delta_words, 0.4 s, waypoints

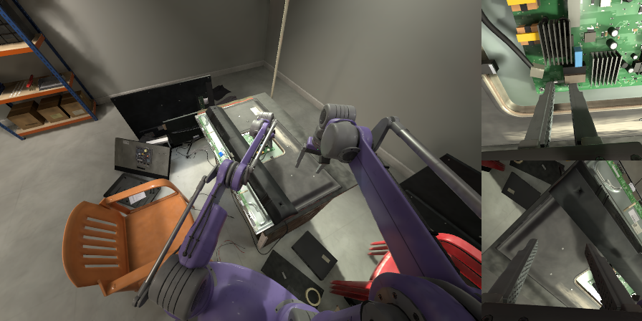R 258 528 363, 0 100 0, -94 0 34, 67. L 186 794 722, 23 97 12, -45 0 89, 19. Camera 846, 0 80 60, 100 0 0

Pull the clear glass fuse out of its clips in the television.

R down 10 away 30 tipaway 5 cw 16 tipleft 3 close 50 L left 2 up 14 near 2 ccw 1 close 19
